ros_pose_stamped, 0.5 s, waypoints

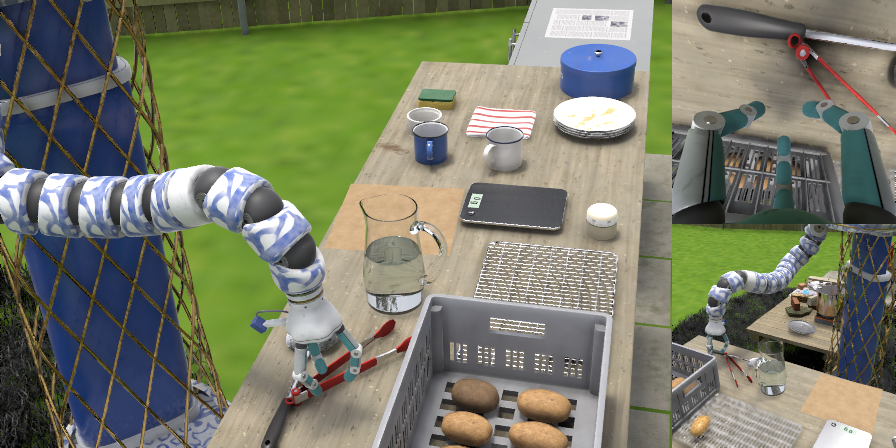R 772 178 82, 14 9 -99, -43 90 2, 49, tips 0 -33 147, 28 16 147, -28 16 147. Camera 1876 -310 1120, -77 37 -53, 47 88 -8
pose: {position: {x: 0.7717, y: 0.1777, z: 0.0818}, orientation: {x: -0.216, y: 0.973, z: 0.029, w: 0.080}}
gripper: {position: 0.0492}
thumb: {thumb_x: 0.0000, thumb_y: -0.0329, thumb_z: 0.1466}
index: {index_x: 0.0279, index_y: 0.0163, index_z: 0.1468}
middle: {middle_x: -0.0283, middle_y: 0.0161, middle_z: 0.1468}

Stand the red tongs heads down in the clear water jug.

pose: {position: {x: 0.7028, y: 0.1634, z: 0.0765}, orientation: {x: -0.351, y: 0.934, z: 0.011, w: 0.068}}
gripper: {position: 0.0494}
index: {index_x: 0.0282, index_y: 0.0165, index_z: 0.1469}
middle: {middle_x: -0.0281, middle_y: 0.0165, middle_z: 0.1469}
